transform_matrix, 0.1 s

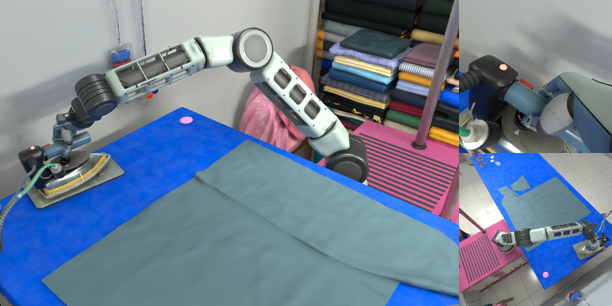R 894 -586 98, 30 -2 -95, -5 -100 0, 11, tips 13 29 103, 16 56 105, 4 49 104, -10 47 101, -24 52 92. Camera 1342 360 742, -63 -53 -56, -64 77 0
matrix: 0.951 -0.055 0.303 0.894 -0.052 -0.999 -0.017 -0.586 0.304 0.000 -0.953 0.098; gripper: 0.011; thumb: 0.013 0.029 0.103; index: 0.016 0.056 0.105; middle: 0.004 0.049 0.104; ring: -0.010 0.047 0.101; little: -0.024 0.052 0.092

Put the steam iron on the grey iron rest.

matrix: 0.952 -0.056 0.302 0.894 -0.053 -0.998 -0.019 -0.586 0.302 0.002 -0.953 0.102; gripper: 0.000; thumb: 0.017 0.061 0.085; index: 0.017 0.036 0.097; middle: 0.004 0.040 0.100; ring: -0.010 0.044 0.100; little: -0.023 0.050 0.091
